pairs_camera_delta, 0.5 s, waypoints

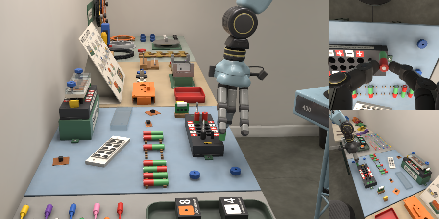R 175 26 1193, -10 95 29, 5 30 -95, 16, tips 0 -21 176, 30 117 164, 0 18 178, -30 117 164. Camera 558, 0 -94 -35

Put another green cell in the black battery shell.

position x=-13 y=-10 z=-5 rotation rx=+0.1 ry=-0.9 rz=+2.4 grip=-4 thumb thumb_x=+0 thumb_y=+1 thumb_z=-1 index index_x=+0 index_y=+3 index_z=-3 middle middle_x=+0 middle_y=-2 middle_z=-1 ring ring_x=+0 ring_y=+3 ring_z=-3
